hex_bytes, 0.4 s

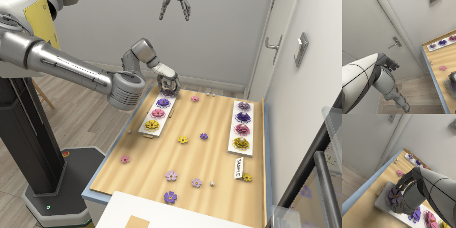R -4 649 966, 1 100 0, 97 -1 -25, 47, tips 13 18 134, 26 82 136, 6 82 136, -11 43 69. L 19 366 1148, 0 100 0, -100 0 -9, 104, tips 9 10 133, 25 -112 135, 6 -113 135, -11 -113 131. Base. Camera 702, 1 64 77, 100 -1 0

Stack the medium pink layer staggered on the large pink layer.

7FF80A7DD80080080076B7FE7F380080082E80080082E800800800817800800800800800800000800800800800800800800800800800800800800800800
